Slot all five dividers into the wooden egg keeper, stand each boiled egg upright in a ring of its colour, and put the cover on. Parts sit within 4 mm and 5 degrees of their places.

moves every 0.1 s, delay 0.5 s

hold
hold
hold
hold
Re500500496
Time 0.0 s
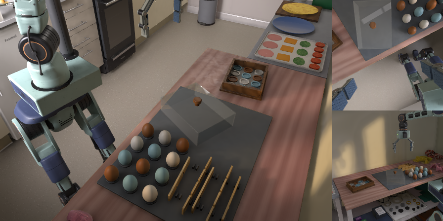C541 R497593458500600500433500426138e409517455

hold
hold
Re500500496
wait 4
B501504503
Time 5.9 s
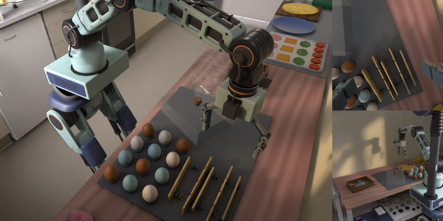C541 R543634370501600502579500439138e478553428

hold
R500499500
hold
hold
R501505498500500500460
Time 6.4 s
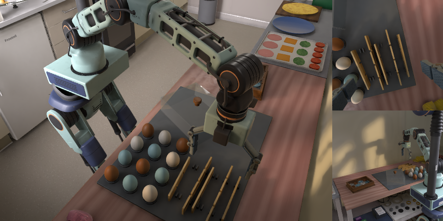C541 R536640358500600501587500450138e476559421

R502510497500500500460
R502514495500500500460
R502515495500500500460
R502515495500500500460
R503515495500500500460
R503514495500500500460
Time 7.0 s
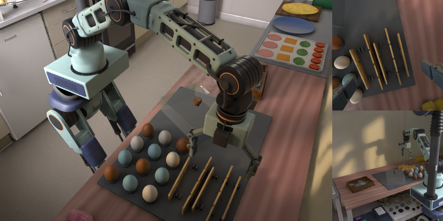C541 R536641357500600500587500450135e476560421

R503515495500500500460
R503515495499500499460
R502515495499500499473
R502513496
R502511496500500500500
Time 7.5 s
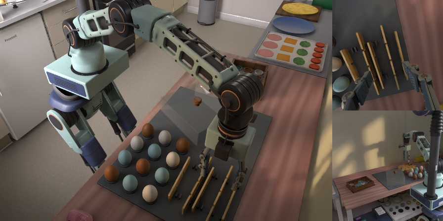C541 R538650354499600500587501450060e479568418

R502507498
hold
hold
hold
R499506499
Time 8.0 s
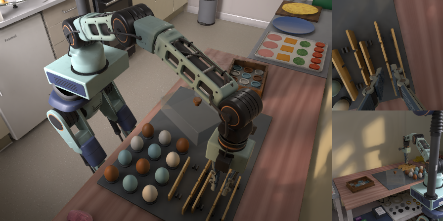C541 R539657352500600500587500450019e480572416

R498512499
R499516499
R500515500
R500512500
R500508500
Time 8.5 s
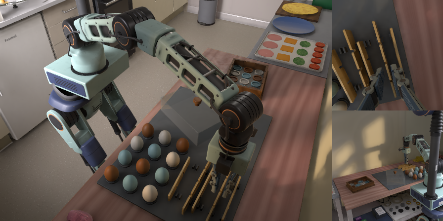C541 R539659352500600500587500450019e480574416

hold
hold
R500500500500500500482
hold
R500500500
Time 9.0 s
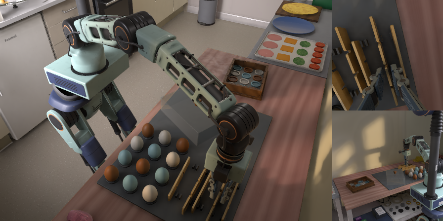C541 R539666351500600500587500450019e480576415

hold
hold
hold
hold
hold
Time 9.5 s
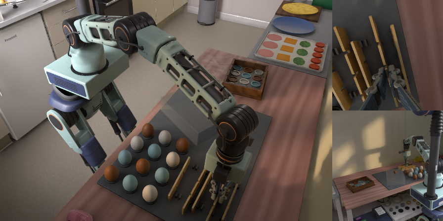C541 R539667351500600500587500450005e481577415

R501492501
R503484506
R509482521500499500500
R515484538
R519487547
R520489550501499500500
